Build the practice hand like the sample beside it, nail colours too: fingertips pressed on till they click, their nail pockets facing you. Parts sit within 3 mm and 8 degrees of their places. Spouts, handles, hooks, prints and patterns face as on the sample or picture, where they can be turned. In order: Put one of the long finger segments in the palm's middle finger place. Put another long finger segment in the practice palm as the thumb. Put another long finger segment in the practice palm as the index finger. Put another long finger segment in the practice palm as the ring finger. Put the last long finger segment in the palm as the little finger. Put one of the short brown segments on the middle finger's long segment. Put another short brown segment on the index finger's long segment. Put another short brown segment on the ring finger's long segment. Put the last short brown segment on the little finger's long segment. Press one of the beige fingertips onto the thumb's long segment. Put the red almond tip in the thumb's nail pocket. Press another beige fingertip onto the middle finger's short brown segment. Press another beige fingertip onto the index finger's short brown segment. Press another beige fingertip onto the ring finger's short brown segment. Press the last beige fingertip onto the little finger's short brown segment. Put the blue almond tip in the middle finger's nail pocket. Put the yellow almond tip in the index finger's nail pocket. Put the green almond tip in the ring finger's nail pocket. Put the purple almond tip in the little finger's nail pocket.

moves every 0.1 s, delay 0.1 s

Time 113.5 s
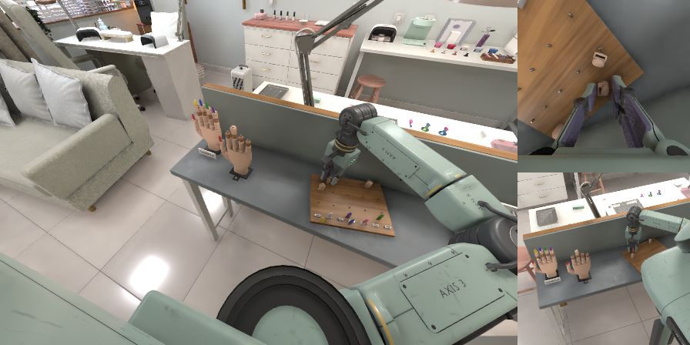C549 R567632359500600500443500582023e594575273

hold
hold
hold
hold
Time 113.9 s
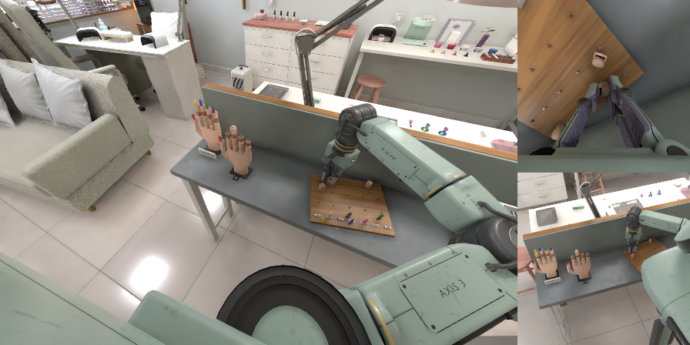C549 R567632359500600500443500582016e594575273

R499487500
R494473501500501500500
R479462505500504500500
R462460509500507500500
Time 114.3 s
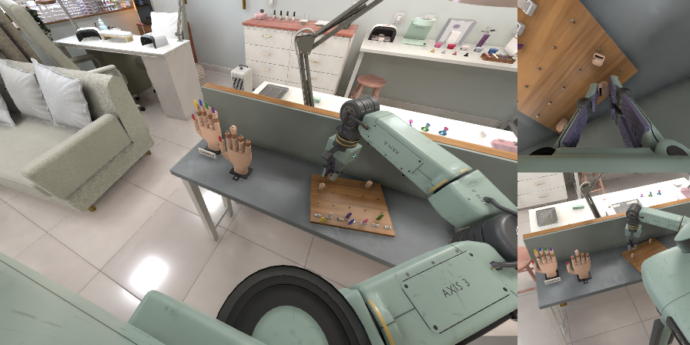C549 R565625359500600500444500583016e594572273

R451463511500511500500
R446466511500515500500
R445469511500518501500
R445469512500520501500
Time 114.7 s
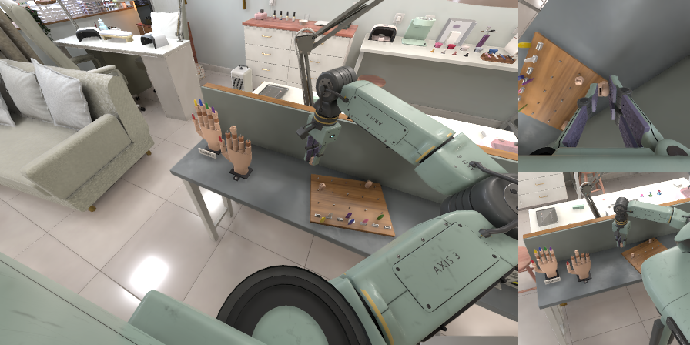C549 R545610364501600500460500591016e589562284

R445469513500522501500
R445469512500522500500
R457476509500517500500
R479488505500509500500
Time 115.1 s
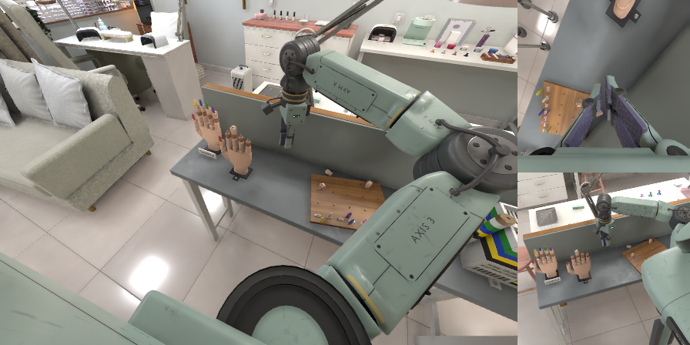C549 R522597369501600500489500599005e578552297

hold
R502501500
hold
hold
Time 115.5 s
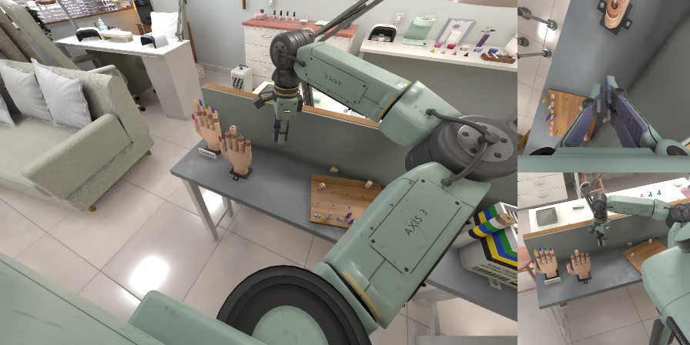C549 R519595369500600500494500600005e575550300

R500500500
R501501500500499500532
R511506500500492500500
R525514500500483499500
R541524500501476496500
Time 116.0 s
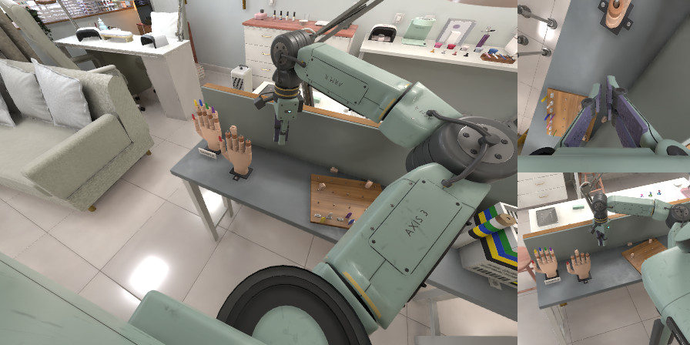C549 R522597369501600500486500599014e578552298

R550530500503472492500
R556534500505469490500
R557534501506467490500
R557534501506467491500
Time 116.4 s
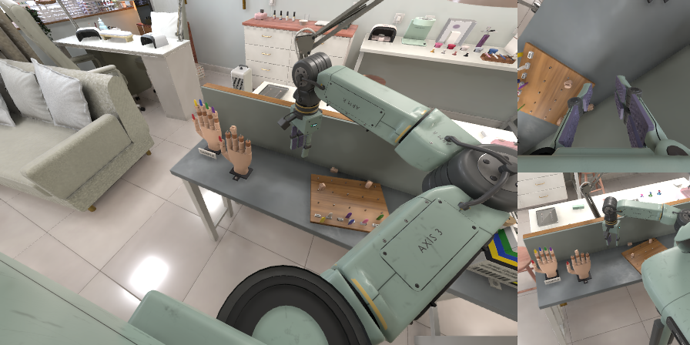C549 R543610370510599507447499585037e586560288

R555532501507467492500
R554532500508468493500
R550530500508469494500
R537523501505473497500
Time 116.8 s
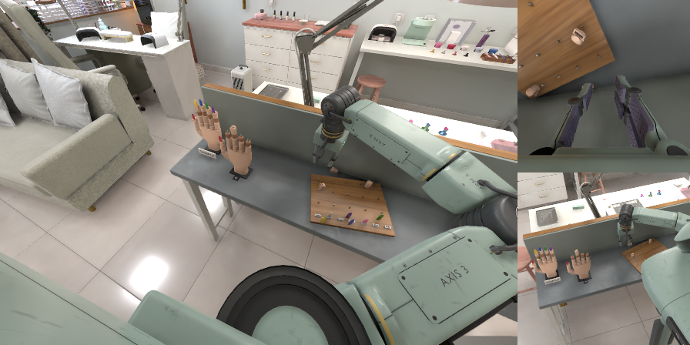C549 R563622370514597521418500557037e593567275

R525515501502477499500
R513507500500486500500
R505503499500494500500
R500500500
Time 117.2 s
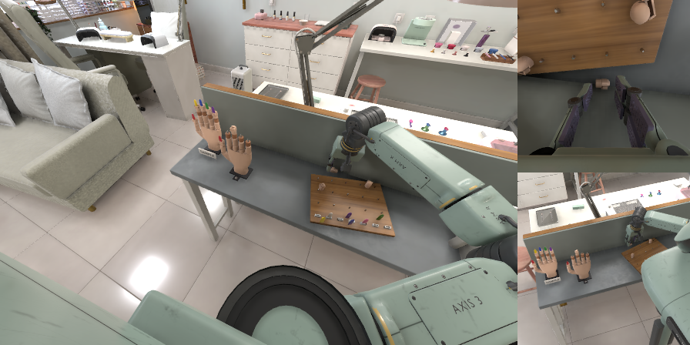C549 R575629370508596529404500528037e596574266

hold
hold
hold
R500499500
hold
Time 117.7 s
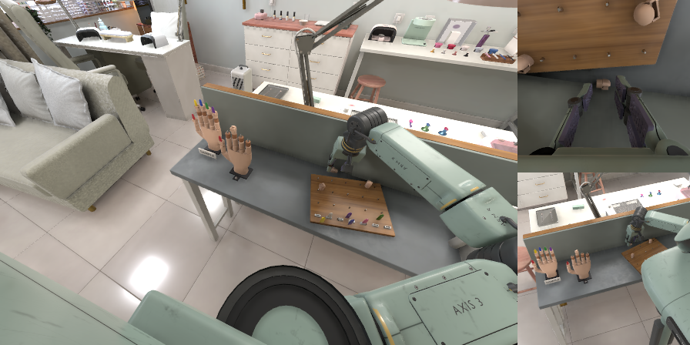C549 R575629370508595529404500527037e596574266

hold
hold
R501506502
R502513504499500500500
R502516504
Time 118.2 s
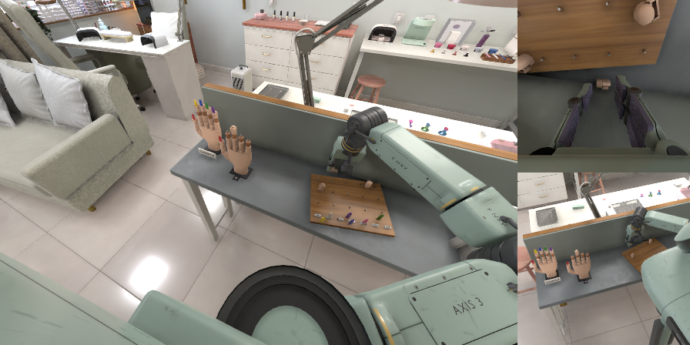C549 R575630370508595529404500527037e596574266

R501514502
R500510501
R500506501
R500503500
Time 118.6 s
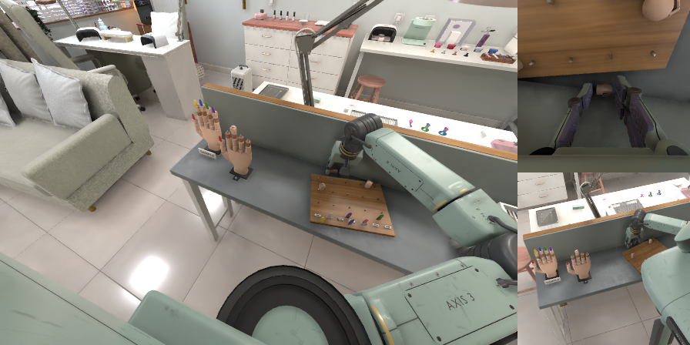C549 R575635372508596528404500527037e596577268

hold
hold
R500500500500500500488
hold
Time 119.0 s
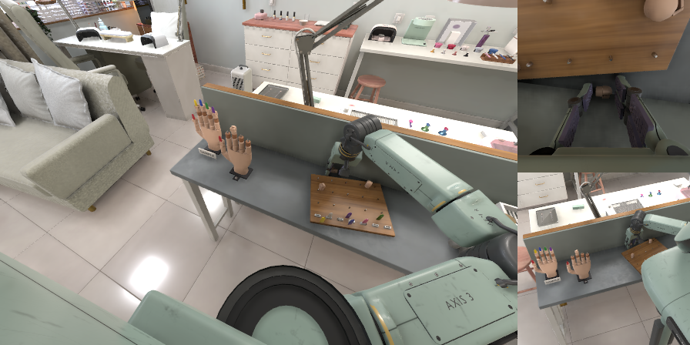C549 R575636371508596528404500527037e596577267

R500501500
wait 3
R500500500500500500497
hold
hold
R498495499
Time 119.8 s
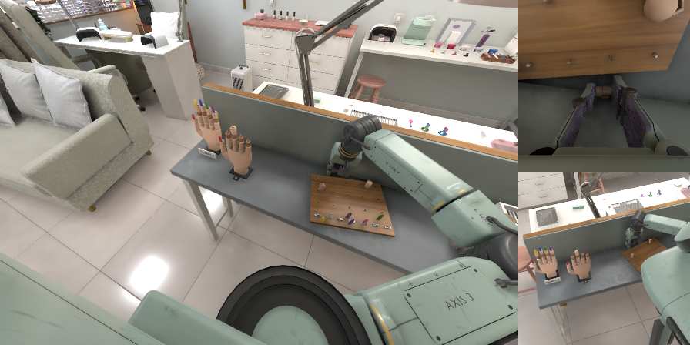C549 R575636371508596528404500527027e596577267

R495491499
R486490500
R478492502500502500500
R473495504500511500500
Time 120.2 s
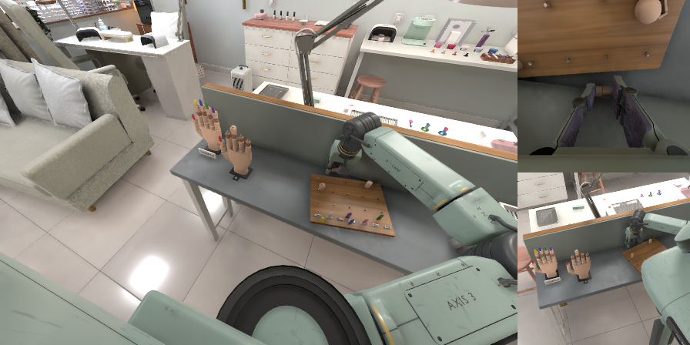C549 R573633371508596528404500527027e596575268

R472498504500522500500e493496524
R472500503500533500500e490495530
R473500502500541500500e487495535
R473499499500548500500
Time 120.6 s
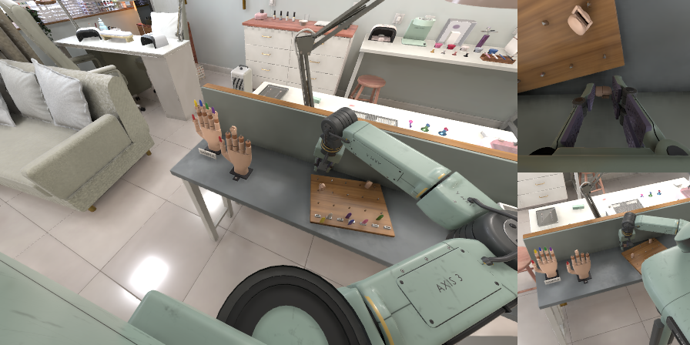C549 R560632373517596524419500559027e592572280

R472499497500553500500
R473500493500555500500
R473500490500556500500e478489535
R475500486500555500500e480477526
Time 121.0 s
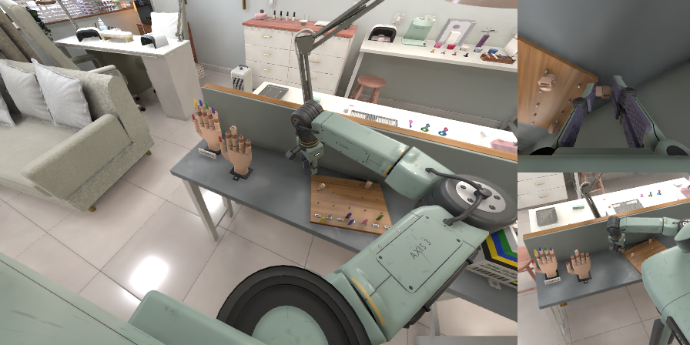C549 R550632371528596508472500596027e586571293

R477500484500554500500e483477519
R478501481500552500500e488484512
R478502480500549500500e492487507
R481504482500541500500e496492503
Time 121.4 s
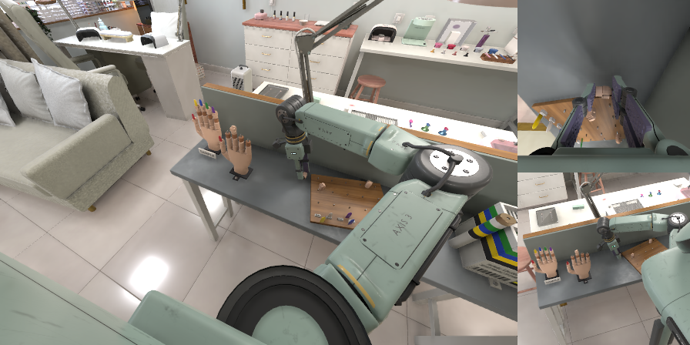C549 R540632365526596486547500588027e578563301

R484506485500533500500
R490509490500520501500
R495509495500507501510
R499506499
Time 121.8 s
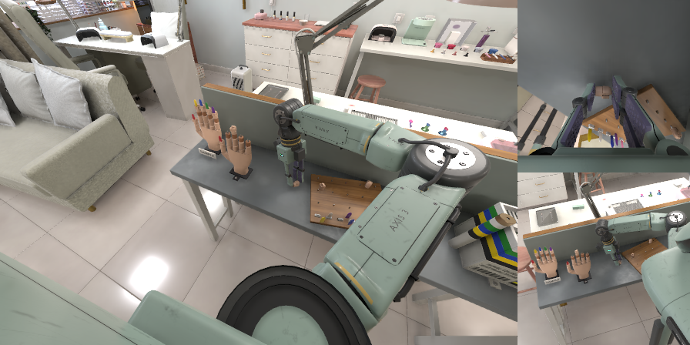C549 R534634358517596476582500557027e577562302

hold
hold
R500500500
hold
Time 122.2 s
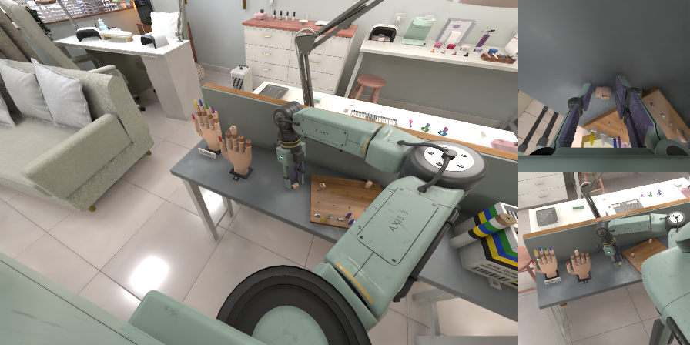C549 R533636358517596476582500557037e578563302

hold
R500490500
R500480500501497500500
R502482500504483503500
R504492499506467506500
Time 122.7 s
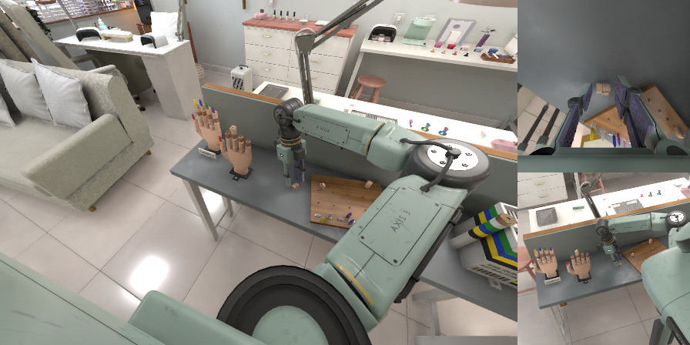C549 R533631358517596478580500560037e579560300

R506499499507454510500
R506501499506446513490
R506502498504441515500
R505503498502441515500
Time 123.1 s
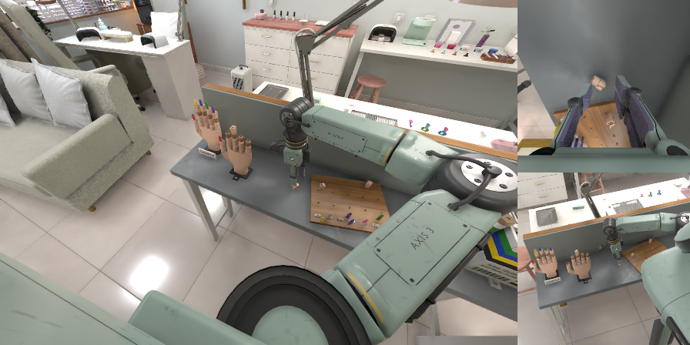C549 R535630358512599495534501594036e585562291

R505503498499444515500
R505502497496448513500
R503501498497467508500
R501500499499486503500
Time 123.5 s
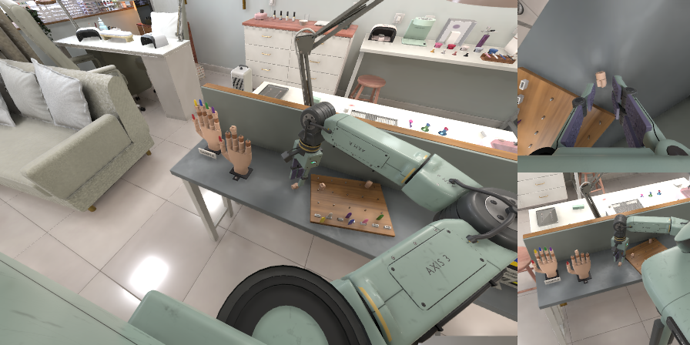C549 R537631357492600495451500587027e590572283

R500500500
hold
hold
hold
R500505501
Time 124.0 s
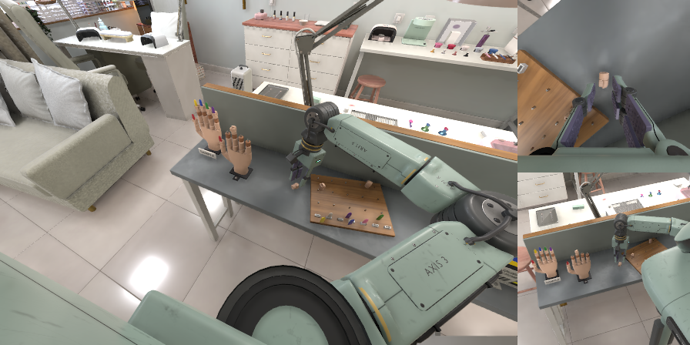C549 R538631356491599495446500584027e591572283

R500510501
R500513501
R500511500
R500508500
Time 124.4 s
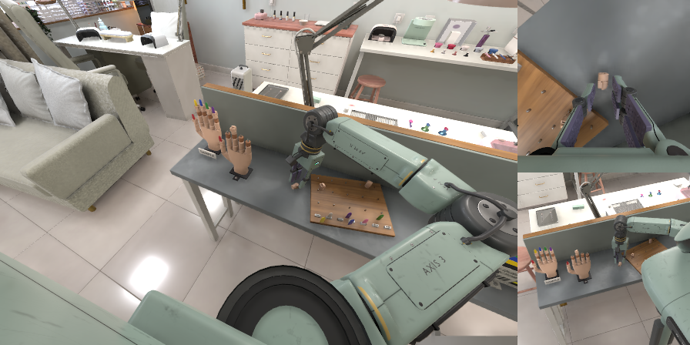C549 R538635357491599495446500584027e590574283

R500505500
R500503500
hold
hold
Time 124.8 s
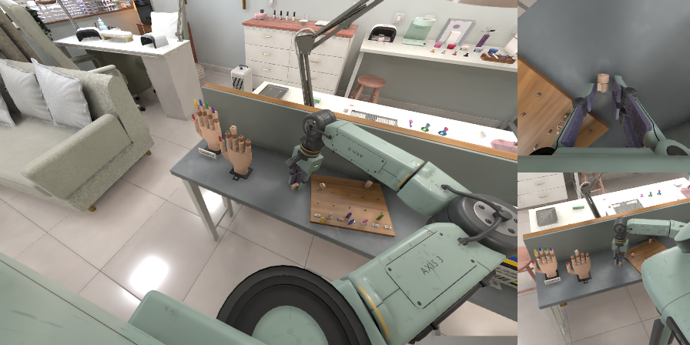C549 R538637357491599495446500584027e591575283

R500500500500500500485
hold
hold
hold
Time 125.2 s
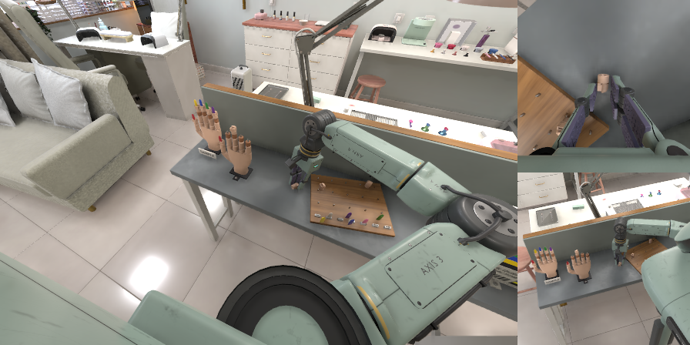C549 R538637357491599495446500584018e591575283

hold
hold
R500500500500500500493
R500500500500500500504
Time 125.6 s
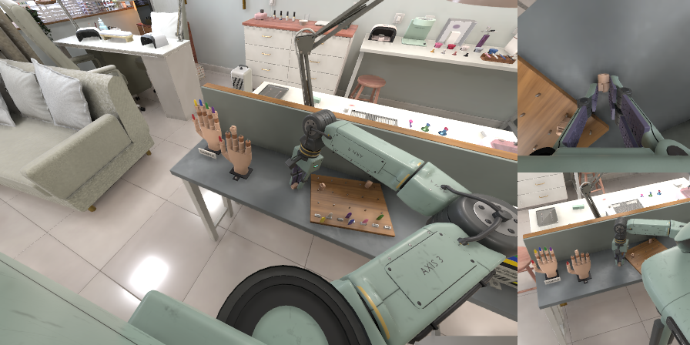C549 R538637357491599495446500584017e591575283

hold
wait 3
R497490498502500496500
R494481495505500491500
R486481491511500483500e496473503
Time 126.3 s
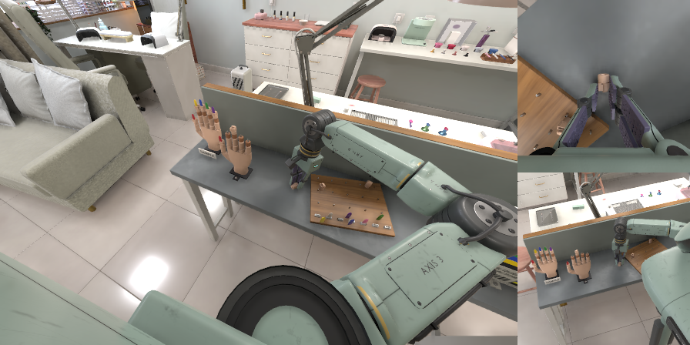C549 R537636357493600496446500584016e590574283

R479490487514500477500e491472512
R473497485517500472500
R471498484518500470500
R471498483519500469500
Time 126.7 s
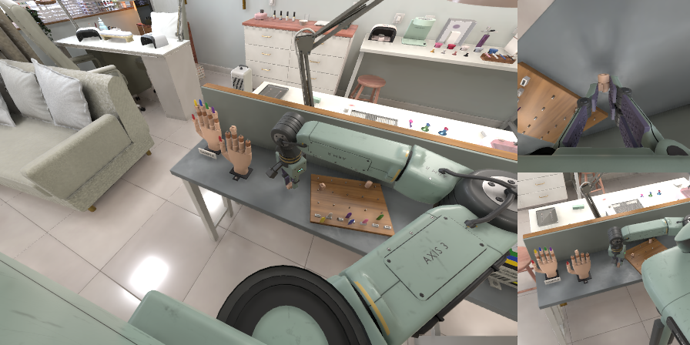C549 R528631351529594518446501584016e583558293

R470498482520500469500
R472497484518500472500
R475497486515501475500
R478499487514501477500e416490549
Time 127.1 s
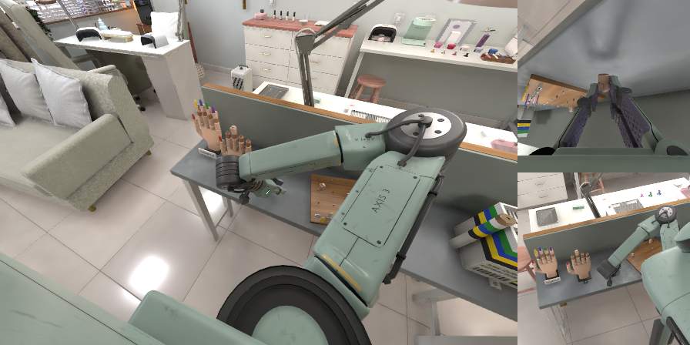C549 R518630345560570538446500584016e564552313

R483502490514500478500e404477537
R487502492514500478500e397476526
R489504493513501479500e395489516
R489506493513501479500e395501507
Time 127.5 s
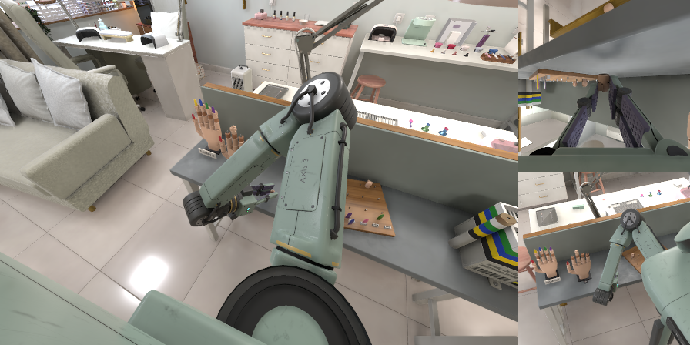C549 R510630340578537550446500584016e526546329

R492509495509501485500e426511502
R497514497504501494500e466516502
R501513499
hold
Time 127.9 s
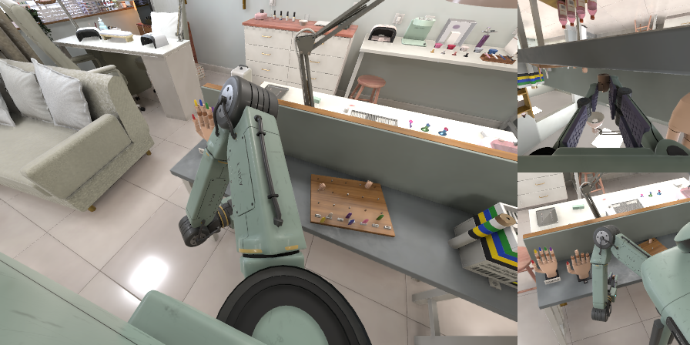C549 R507634338584512553446500584016e495549332

hold
hold
hold
R500501500
R499502500
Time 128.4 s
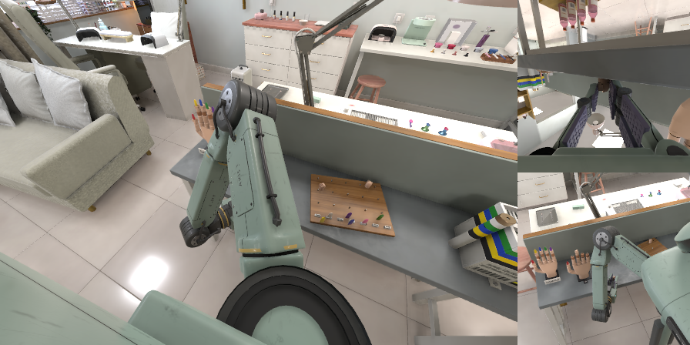C549 R507635338584513553446500584016e495550332

R499504500
R500504500
R500500500
hold
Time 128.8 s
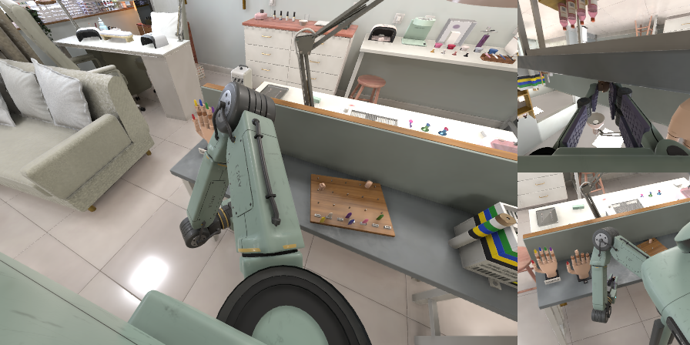C549 R507636339584512553446500584016e495551332

hold
hold
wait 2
R501499500500500500510
hold
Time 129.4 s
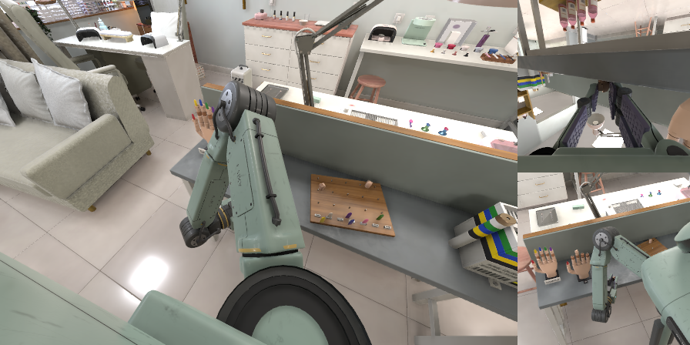C549 R507636338584513553446500584016e495551332

hold
hold
hold
hold
